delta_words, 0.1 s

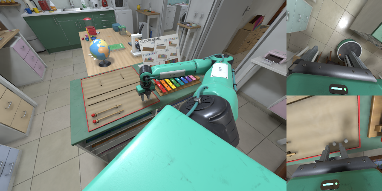R 16 530 448, 1 100 1, 91 -1 40, 32. L -589 260 -133, 0 100 0, 69 0 72, 110. Base. Head -46 48. Camera 579, 0 75 67, 100 0 0

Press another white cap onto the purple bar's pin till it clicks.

R down 1 away 1 tipaway 0 L tipaway 0 B500500500
